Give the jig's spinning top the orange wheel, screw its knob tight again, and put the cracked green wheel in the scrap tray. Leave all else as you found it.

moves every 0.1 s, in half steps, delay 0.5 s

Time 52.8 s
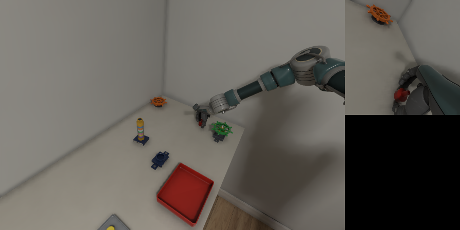C536 R550635419500600500482500598043t514518624i523575625m506576625r490541565l479540559e616533372

R559458439500532500500t500482500i500517500m500517500
R566484433500530500500t500483499i500513500m500517500
R562496438500526500500m500511500e532480489
R554504446498520499500i500505499
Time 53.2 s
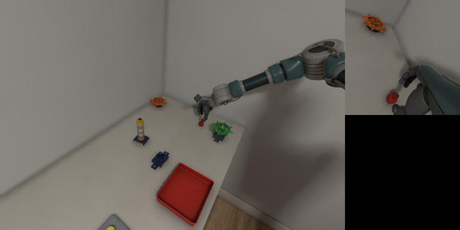C536 R551620418500600500488500599054t515512624i524581625m506581625r490540566l478539560e623526371

R545504455498514499500
R535502464500510500500
R525500473500506500500
R514500484
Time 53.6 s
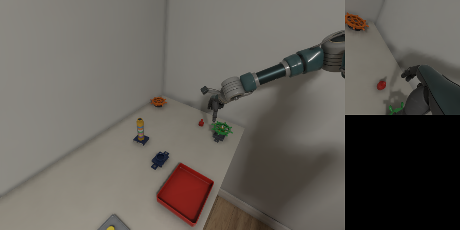C536 R562612407500600501509499600096t515490624i524602625m506603626r490540566l478539560e630519368

hold
hold
hold
hold
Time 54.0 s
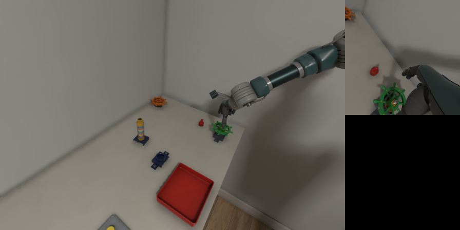C536 R571613398499600501519499598096t515488623i524605624m506606625r490540566l478539560e634516366

hold
R499500497
hold
hold
hold
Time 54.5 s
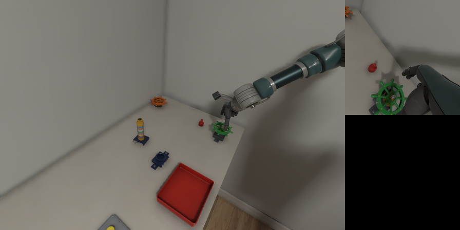C536 R572613397500600500519500598096t515488623i524605624m506606625r490540566l478539560e634516366

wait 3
Ri498501500m499487500
Ri495500500m499460490
Ri492500500m499443466
Rm501454452
Rm501478461
hold
Rm500499494
Rm500500498
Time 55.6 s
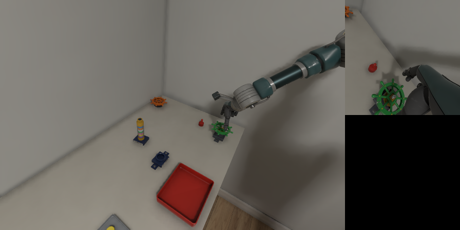C536 R571613397500600500519500598089t515488623i521606624m505578621r490540566l478539560e634516366

hold
hold
hold
hold
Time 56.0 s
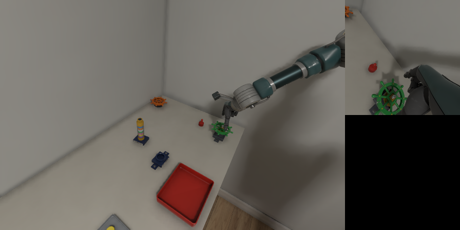C536 R571613397500600500519500598071t515488623i516604624m506544576r490540566l478539560e634516366

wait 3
R501514498t500502501i499499500
R501528498
R499542497
R499546497t500502501i500501500
R500538496t500504501i500499500
R501526496t500508502i500494501m500500498r500500499l501501499
R501512496t500501500i500501500m500499500r501500500l501500500
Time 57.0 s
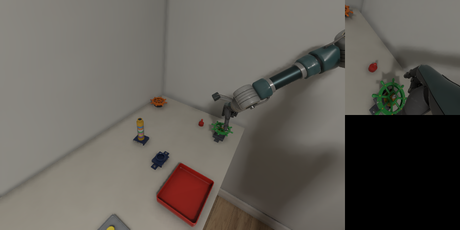C536 R572616397500600500519500598069t515489623i515601625m506544574r490540566l478539560e633517367

R501504498m500500501
Ri500504499m500500501r500500501
Rt500502500i500498500
Rt500505500i500497500
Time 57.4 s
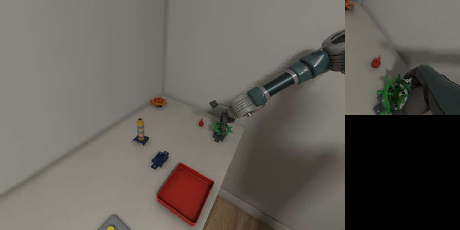C536 R571624397500600500519500598062t515493625i515598626m506544574r490540566l478539559e629520369

Rt500505500
Rt500504500i500505499
Rt500505500
Rt500505500
